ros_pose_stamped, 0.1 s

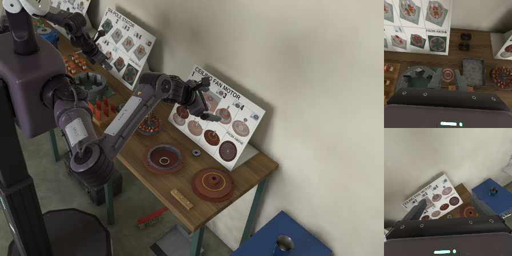R 464 -460 427, 81 -10 -57, -34 -88 -33, 110. L 478 212 212, 58 0 -82, -1 -100 0, 31. Base. Camera -350 -1149 1266, 54 51 -67, 74 -67 9
right_pose: {position: {x: 0.4642, y: -0.4595, z: 0.4268}, orientation: {x: -0.856, y: 0.234, z: -0.457, w: 0.069}}
right_gripper: {position: 0.1100}
left_pose: {position: {x: 0.4778, y: 0.2117, z: 0.2123}, orientation: {x: 0.953, y: -0.004, z: 0.302, w: 0.001}}
left_gripper: {position: 0.0308}
base: {forward: 0.0000, left: 0.0000, turn_left: 0.000}

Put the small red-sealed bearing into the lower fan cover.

right_pose: {position: {x: 0.4641, y: -0.4605, z: 0.4265}, orientation: {x: -0.856, y: 0.234, z: -0.456, w: 0.070}}
left_pose: {position: {x: 0.4777, y: 0.2109, z: 0.2126}, orientation: {x: 0.953, y: -0.004, z: 0.303, w: 0.001}}
left_gripper: {position: 0.0194}
base: {forward: 0.0000, left: -0.0512, turn_left: 0.002}
